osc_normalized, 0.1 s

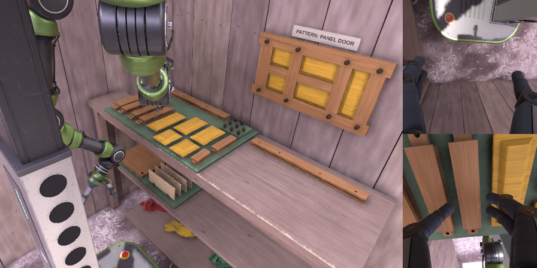R 503 294 931, 0 -3 -100, 1 -100 3, 48, tips 0 -33 145, 12 32 147, -12 32 147. L 109 221 618, -17 0 -98, -98 0 17, 126, tips 0 75 145, 12 -74 147, -12 -74 147. Base. Camera -246 -707 1574, 62 57 -54, 70 -71 5

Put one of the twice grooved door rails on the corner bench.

[0.001, 0.001, -0.043, 0.000, 0.000, 0.000, 0.23, 0.000, 0.000, 0.000, 0.000, 0.000, 0.000, 0.000, 0.000, 0.000, 0.000, 0.000, 0.000, 0.000, 0.000, 0.000, -1.00, 0.000, 0.000, 0.000, 0.000, 0.000, 0.000, 0.000, 0.000, 0.000, 0.000, 0.000, 0.000]
